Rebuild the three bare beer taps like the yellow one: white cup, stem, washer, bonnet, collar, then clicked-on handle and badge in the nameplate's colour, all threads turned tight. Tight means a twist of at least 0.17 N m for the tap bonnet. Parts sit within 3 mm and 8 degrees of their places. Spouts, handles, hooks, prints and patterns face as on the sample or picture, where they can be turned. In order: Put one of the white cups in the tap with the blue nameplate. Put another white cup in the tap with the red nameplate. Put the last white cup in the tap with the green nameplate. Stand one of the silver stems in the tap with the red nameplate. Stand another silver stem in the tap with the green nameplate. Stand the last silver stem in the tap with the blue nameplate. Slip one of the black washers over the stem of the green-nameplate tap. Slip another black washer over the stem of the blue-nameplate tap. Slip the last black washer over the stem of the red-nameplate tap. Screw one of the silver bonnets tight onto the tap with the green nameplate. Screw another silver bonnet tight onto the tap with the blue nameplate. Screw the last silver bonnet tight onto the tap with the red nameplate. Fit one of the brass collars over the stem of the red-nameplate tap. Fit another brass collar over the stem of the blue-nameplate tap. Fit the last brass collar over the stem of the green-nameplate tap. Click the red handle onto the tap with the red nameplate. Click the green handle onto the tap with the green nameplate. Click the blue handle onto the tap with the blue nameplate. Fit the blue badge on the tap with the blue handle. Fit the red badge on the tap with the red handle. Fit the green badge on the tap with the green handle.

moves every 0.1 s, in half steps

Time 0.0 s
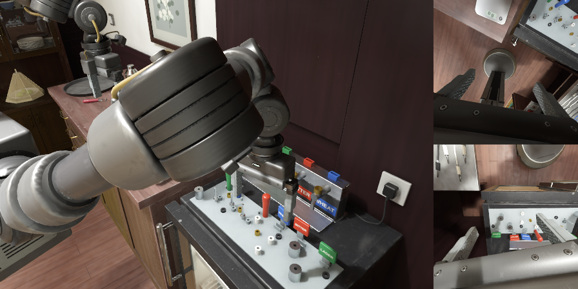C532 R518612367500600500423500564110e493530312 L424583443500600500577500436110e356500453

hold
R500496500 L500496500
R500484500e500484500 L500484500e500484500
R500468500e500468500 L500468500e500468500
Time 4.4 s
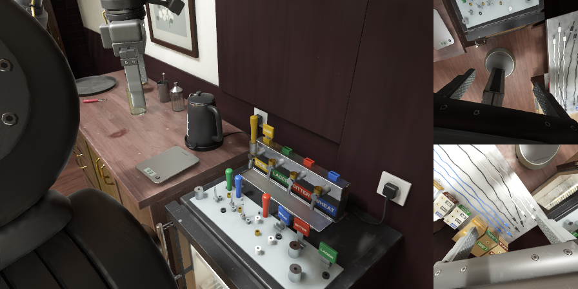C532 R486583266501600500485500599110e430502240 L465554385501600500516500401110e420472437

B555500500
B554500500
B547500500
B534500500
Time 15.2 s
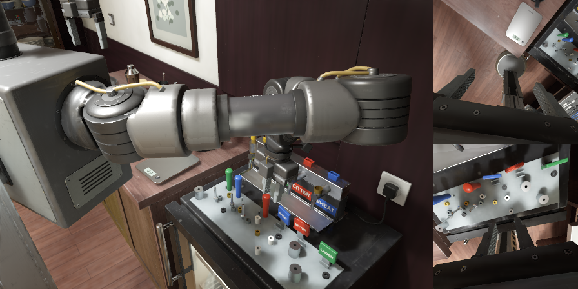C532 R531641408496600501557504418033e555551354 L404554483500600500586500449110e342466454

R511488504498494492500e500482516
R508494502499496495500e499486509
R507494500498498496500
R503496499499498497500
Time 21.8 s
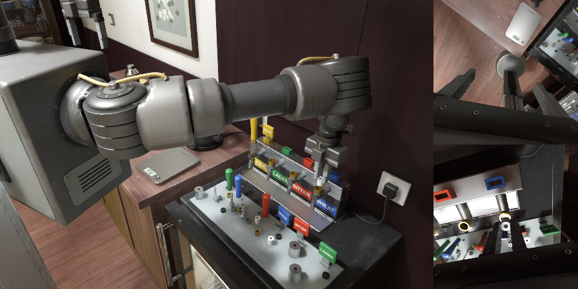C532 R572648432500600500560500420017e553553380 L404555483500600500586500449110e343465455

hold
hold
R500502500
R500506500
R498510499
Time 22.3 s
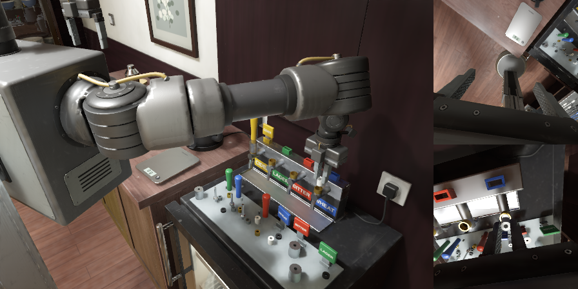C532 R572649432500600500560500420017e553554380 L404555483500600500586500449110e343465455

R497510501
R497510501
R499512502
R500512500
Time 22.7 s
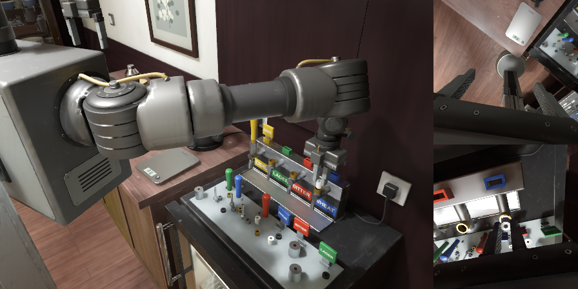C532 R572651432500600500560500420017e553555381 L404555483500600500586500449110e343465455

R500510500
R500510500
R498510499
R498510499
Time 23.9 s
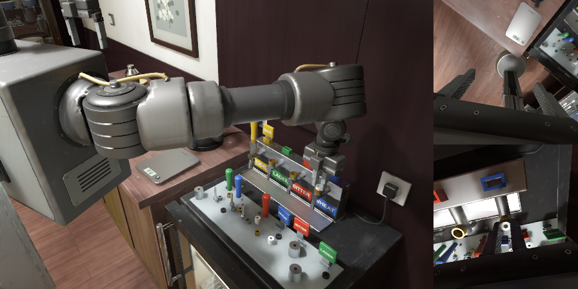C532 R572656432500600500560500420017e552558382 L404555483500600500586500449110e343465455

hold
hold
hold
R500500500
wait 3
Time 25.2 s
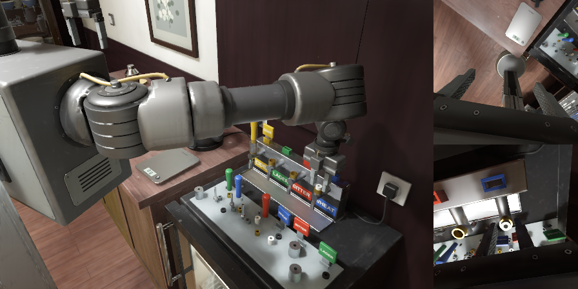C532 R572656432500600500560500420032e552558382 L404555483500600500586500449110e343465455

hold
R498492499
R495478497
R481476489
R460488477
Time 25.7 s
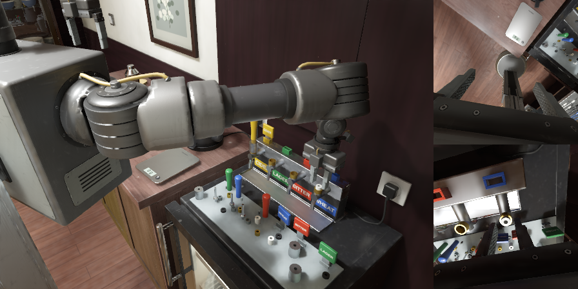C532 R570653431500600500560500420032e553556380 L404555483500600500586500449110e343465455

R435514460
R416540449
R407558442
R406562443
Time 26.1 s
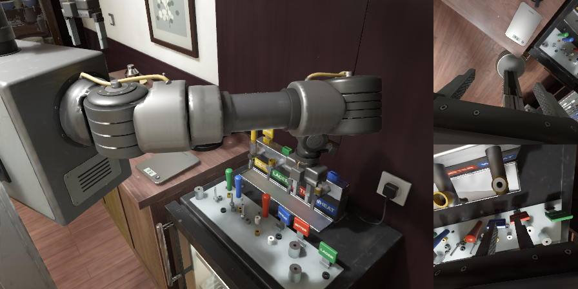C532 R554659422500600500560500420032e554559369 L404555483500600500586500449110e343465455

R407564444e501530470
R408566447
R424562456
R450552471
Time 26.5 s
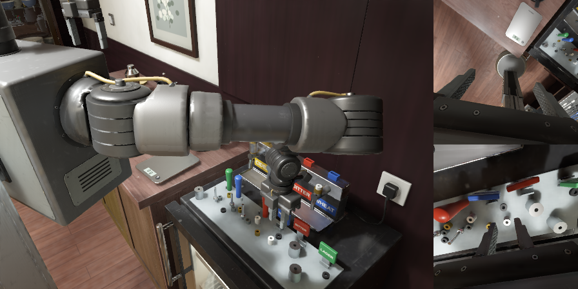C532 R536673411500600500560500420032e554567365 L404555483500600500586500449110e343465455

R474536485
R491518495
hold
hold
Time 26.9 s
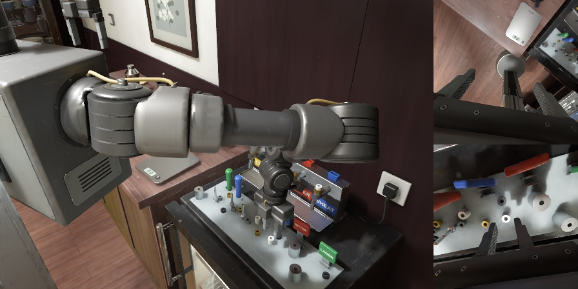C532 R533678409500600500560500420032e554570366 L404555483500600500586500449110e343465455

hold
R500514500
R500530500
R501534498
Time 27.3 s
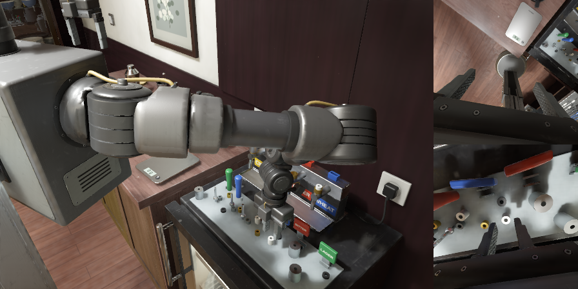C532 R533681409500600500560500420032e553572366 L404555483500600500586500449110e343465455

R502528501
R500522500
R498514499
R498506499
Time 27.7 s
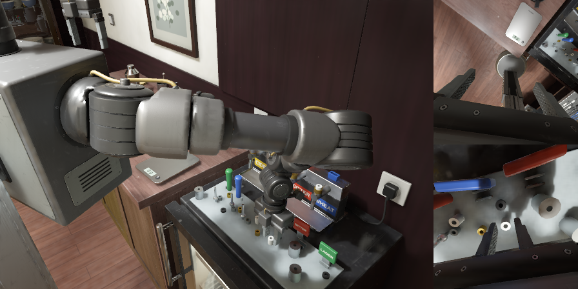C532 R533686409500600500560500420032e553574367 L404555483500600500586500449110e343465455

hold
hold
hold
R500500500500502500482
hold
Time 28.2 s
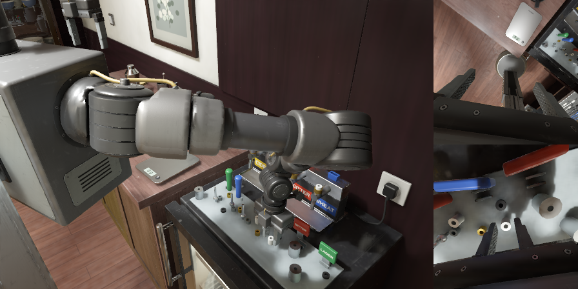C532 R533686409500600500560500420032e553575367 L404555483500600500586500449110e343465455

R500500500500500500500
hold
hold
hold
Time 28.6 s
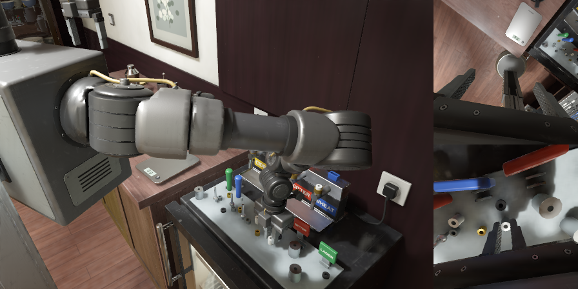C532 R533686409500600500560500420017e553575367 L404555483500600500586500449110e343465455

hold
hold
R500486500
R500464500
R503442506
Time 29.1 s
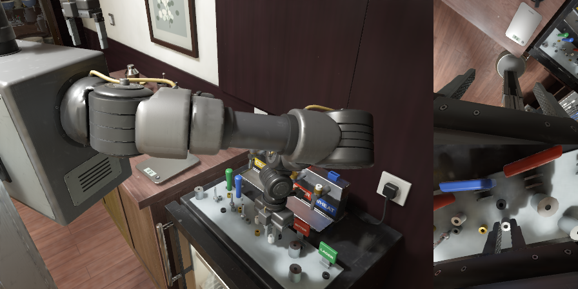C532 R533682409500600500560500420017e553573366 L404555483500600500586500449110e343465455

R507428516e507456500
R518422533e505450515
R530424556
R543432578
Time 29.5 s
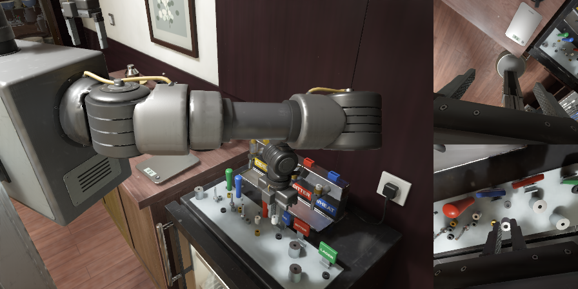C532 R537667416500600500560500420017e554563368 L404554483500600500586500449110e343465455

R552438590
R556442599
R555444601
R552448597
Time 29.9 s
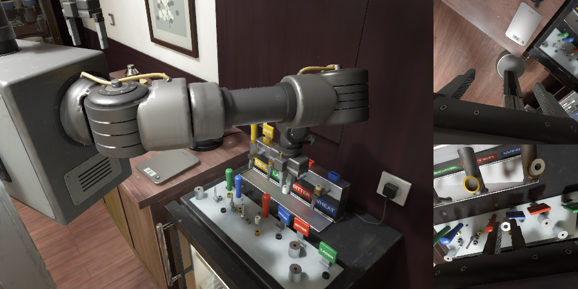C532 R548655435499600500560500420017e552557382 L404555483500600500586500449110e343465455

R550452589e474472577
R540468571
R526488547
R514502524
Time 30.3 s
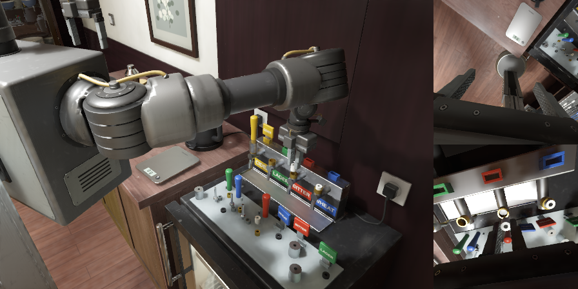C532 R556648450500600500560500420017e548554396 L404555483500600500586500449110e343465455

R507504508
hold
hold
hold
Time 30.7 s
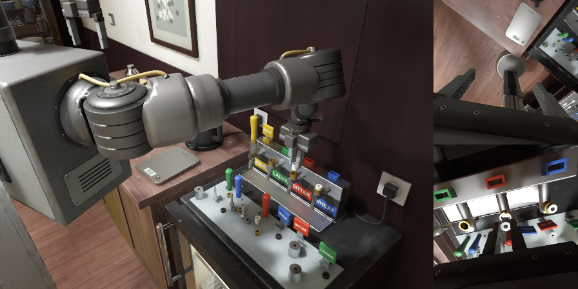C532 R557648451500600500560500420017e547554397 L404555483500600500586500449110e343465455

R500502500
R500508500
R500510500
R500512500
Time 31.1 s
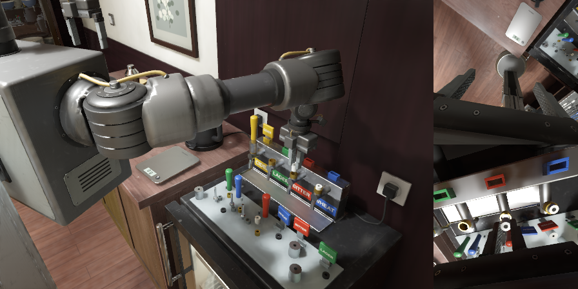C532 R557650452500600500560500420017e547555397 L404555483500600500586500449110e343465455

R500512500
R498512499
R498510499
R500510500
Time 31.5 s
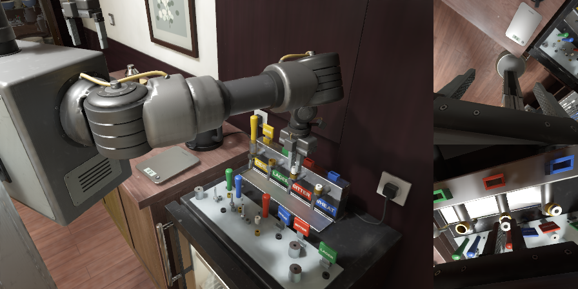C532 R557652451500600500560500420017e547557398 L404555483500600500586500449110e343465455

R500510500
R500510500
R500512500
R500512500
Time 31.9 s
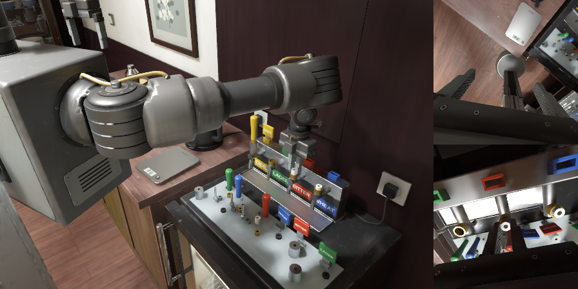C532 R557654452500600500560500420017e547558398 L404555483500600500586500449110e343465455

R500510500
R500510500
R500508500
hold
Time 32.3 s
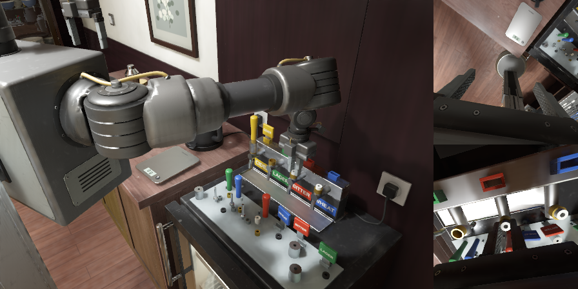C532 R557656452500600500560500420017e546559398 L404555483500600500586500449110e343465455

hold
hold
R502500501
hold
hold
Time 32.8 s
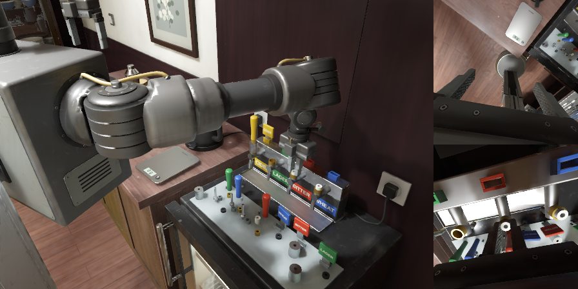C532 R557656452500600500560500420017e546559399 L404555483500600500586500449110e343465455

hold
R500500500500500500515
hold
hold
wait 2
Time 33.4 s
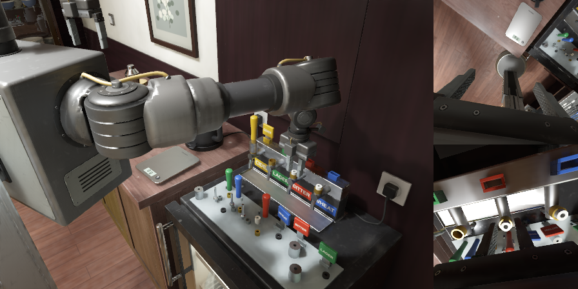C532 R557656452500600500560500420032e546559399 L404555483500600500586500449110e343465455

R494492494
R485482489
R466480476501502498500
R443484458500506500500
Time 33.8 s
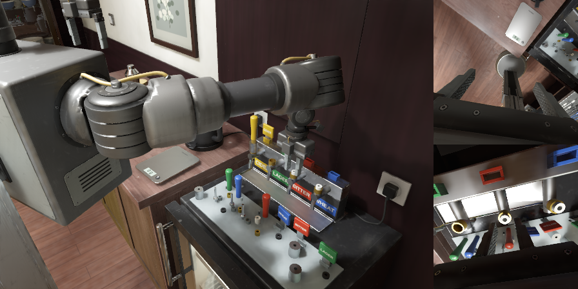C532 R554654449500600500559500420032e548557395 L404555483500600500586500449110e343465455

R425492443500512500500
R414500437500516500500
R417512440500518500500
R424522447499516502500
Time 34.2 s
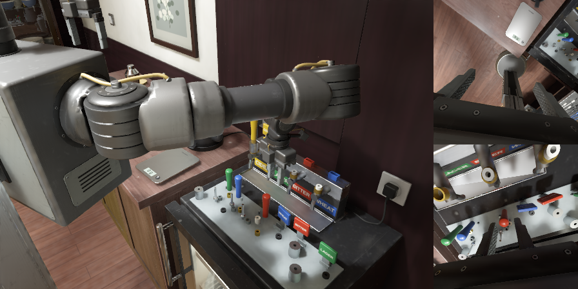C532 R538653437501600500551500414032e552558385 L404555483500600500586500449110e343465455

R441538462499516502500e502524489
R457554475499514502500e498530499
R470572485499514502500e493540512
R475588490499512502500
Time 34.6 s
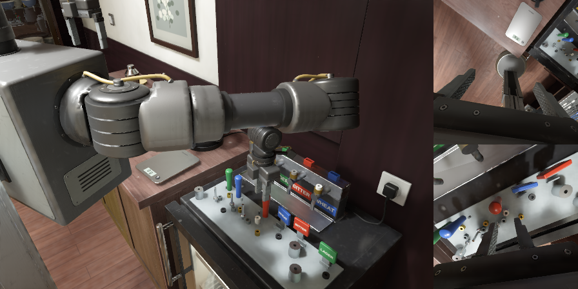C532 R528664431500600500541500409032e551565384 L404555483500600500586500449110e343465455

R485582494500510500500
R493560496
R498534499
hold
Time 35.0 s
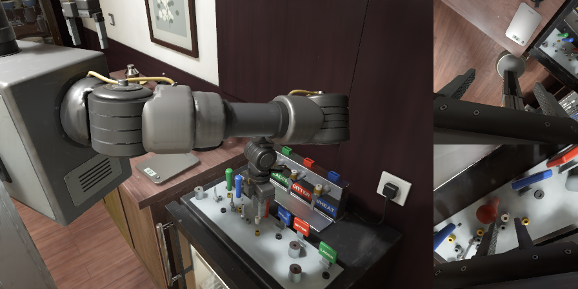C532 R526677430500600500537500407032e549573386 L404555483500600500586500449110e343465455

hold
hold
hold
R499514502
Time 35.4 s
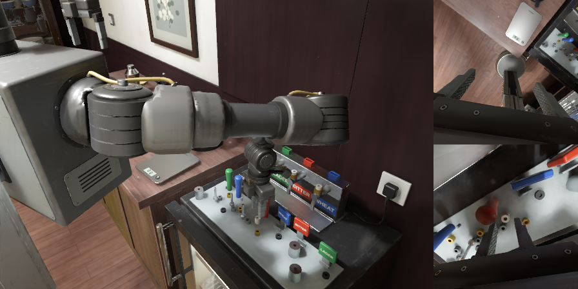C532 R526678430500600500537500407032e549573386 L404555483500600500586500449110e343465455

R499530502
R500534500
R500528500
R500520500
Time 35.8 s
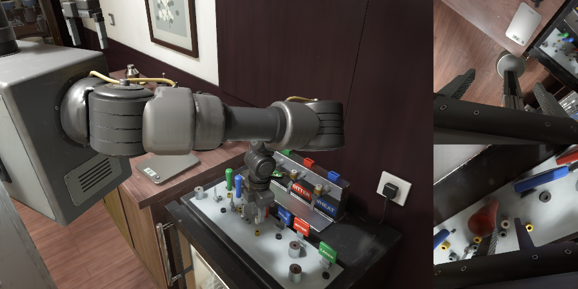C532 R526684431500600500537500407032e548577387 L404555483500600500586500449110e343465455

R500514500
hold
R500502500
R500500500
R500500500500502500500
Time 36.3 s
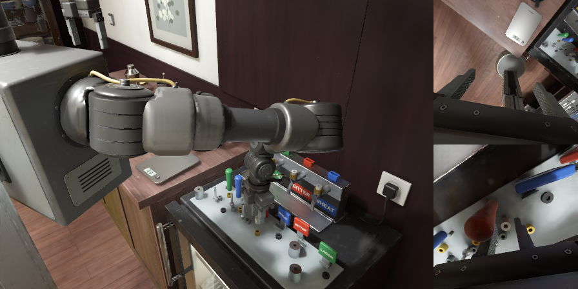C532 R526686430500600500537500407032e548579387 L404555483500600500586500449110e343465455

hold
hold
R500500500500500500482
hold
hold
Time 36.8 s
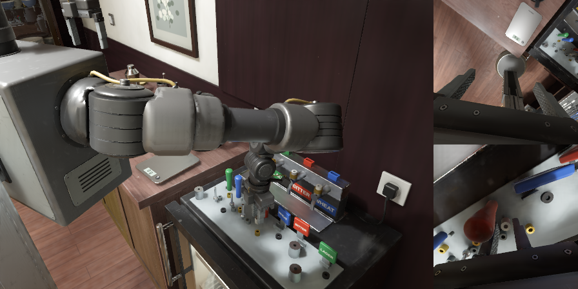C532 R526686430500600500536500407019e548579387 L404555483500600500586500449110e343465455

hold
R500496500
R500478500
R500454500
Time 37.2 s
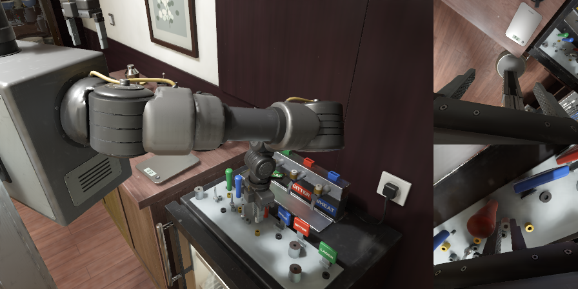C532 R526683430500600500536500407017e548578387 L404555483500600500586500449110e343465455

R498422499
R499402502e516436488
R502398508
R508410518
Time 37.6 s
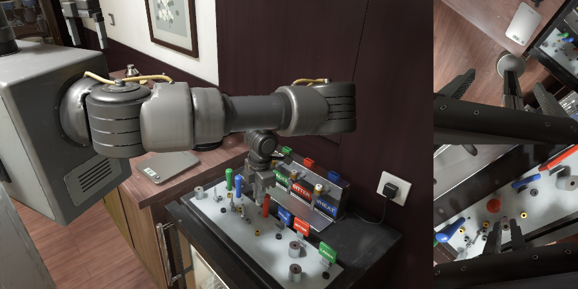C532 R526663432500600500536500407017e551566385 L404555483500600500586500449110e343465455

R513426533
R520438549
R527454566
R532464581
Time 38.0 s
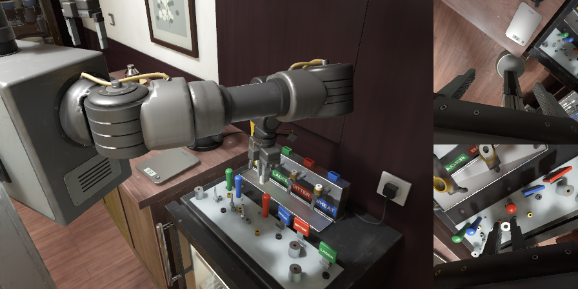C532 R531652443500600500536500407017e550559390 L404555483500600500586500449110e343465455

R539474596
R543478606e464484583
R543482606e456486588
R538488594e453494581
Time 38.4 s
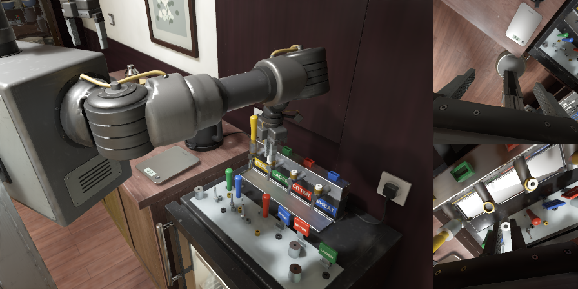C532 R539647464500600499536500407017e543556406 L404555483500600500586500449110e343465455

R527500566e461502560
R516510537
R510510515
hold
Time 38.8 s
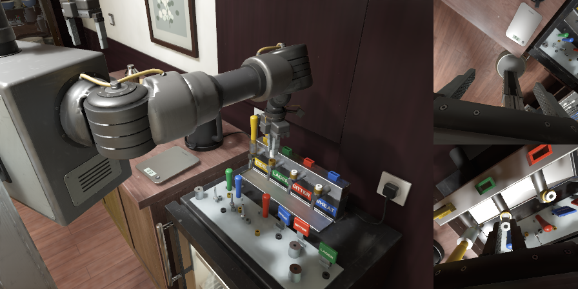C532 R543648471500600499536500407017e537556415 L404555483500600500586500449110e343465455

hold
hold
hold
R499504502
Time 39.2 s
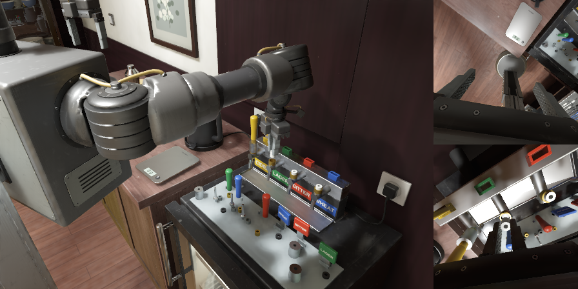C532 R543648471500600500536500407017e537556415 L404555483500600500586500449110e343465455

R500508500
R498512499
R500512500
R500512500
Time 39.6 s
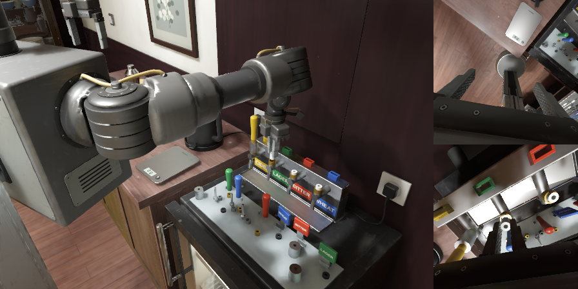C532 R543651471500600500536500407017e536558416 L404555483500600500586500449110e343465455

R500510500
R498510499
R500510500
R500512500
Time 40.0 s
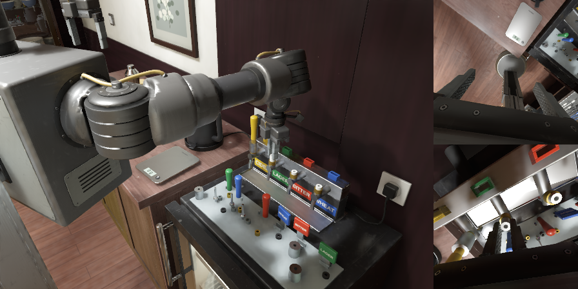C532 R543653471500600500536500407017e536559416 L404555483500600500586500449110e343465455

R500512500
R498510499
R500510500
R500510500
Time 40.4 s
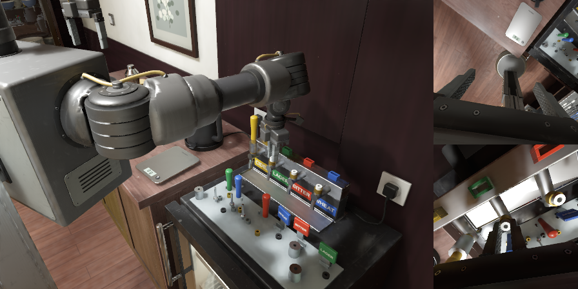C532 R543656471500600500536500407017e536561416 L404555483500600500586500449110e343465455

R500510500
R500506500
hold
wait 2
R502500501
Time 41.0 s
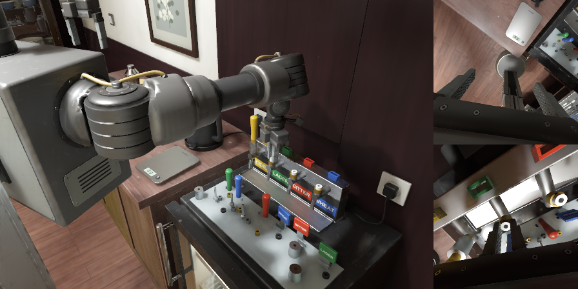C532 R543656471500600500536500407017e535562416 L404555483500600500586500449110e343465455

hold
hold
hold
R500500500500500500511
hold
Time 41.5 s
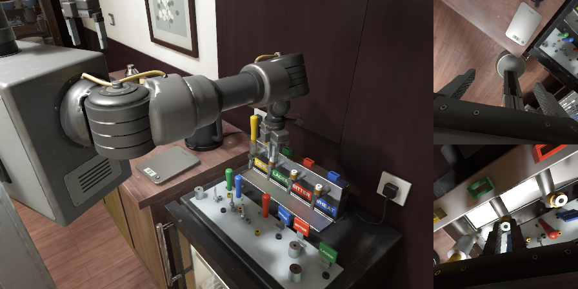C532 R543656471500600500536500407017e535562417 L404555483500600500586500449110e343465455

hold
hold
hold
R497488498
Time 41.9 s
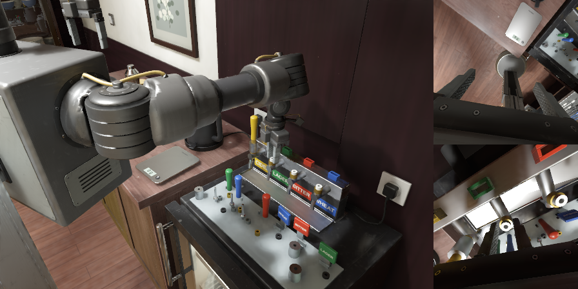C532 R543656471500600500536500407028e535562417 L404555483500600500586500449110e343465455

R494472494
R484468479
R468478459
R452498435
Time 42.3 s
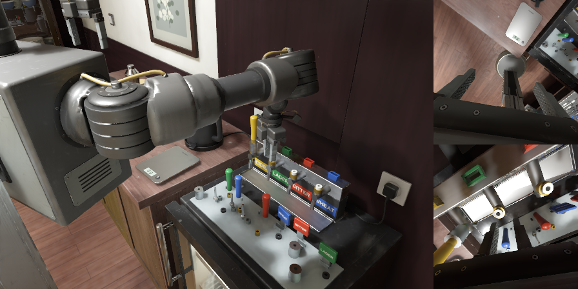C532 R538651466500600500536500407028e539558411 L404555483500600500586500449110e343465455

R437518417
R428534405
R426538404e527526442
R427540410e519524455
